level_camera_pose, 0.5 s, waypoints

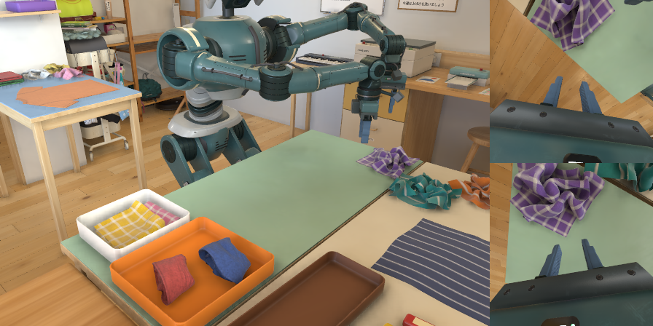R 360 468 1184, 0 100 0, -13 0 -99, 40. L 461 427 1333, 0 100 0, -97 0 26, 35. Base. Camera 565, 0 42 91, 100 1 0
R590617546500600500487500401040 L615607583500600500403500526035 B500500500

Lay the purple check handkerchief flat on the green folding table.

R597630549503600500493501400040 L615607584500600500404500527035
